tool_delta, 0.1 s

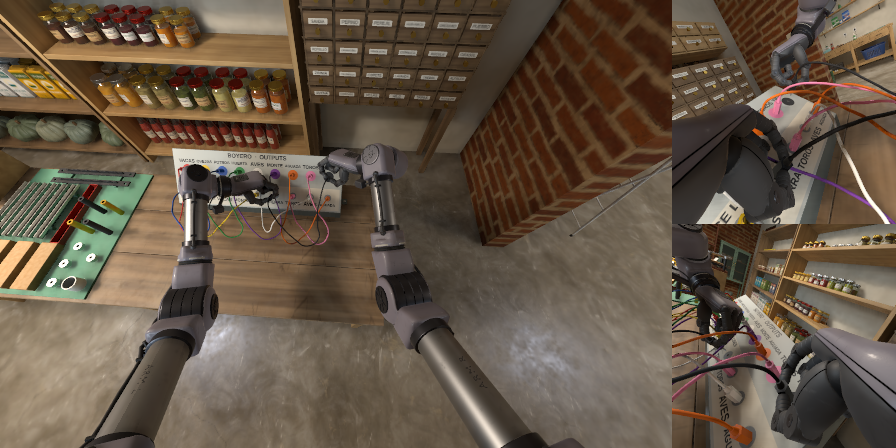R -27 572 454, -44 90 0, -67 -33 66, 3, tips 15 33 108, 22 57 109, 5 46 63, -12 43 55, -28 40 50. L -213 628 415, 43 90 2, -75 37 -54, 2, tips 13 -34 108, 22 -56 110, 5 -45 62, -12 -43 55, -28 -40 50. Base. Head 0 63. Camera 1538, 0 89 45, 100 0 0

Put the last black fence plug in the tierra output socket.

R496502504499501498497t502509496i500491494m500500500r500500500l500500501 L498503499496500496498t503490495i499510494m500500500r500500500l500500500 B500500500
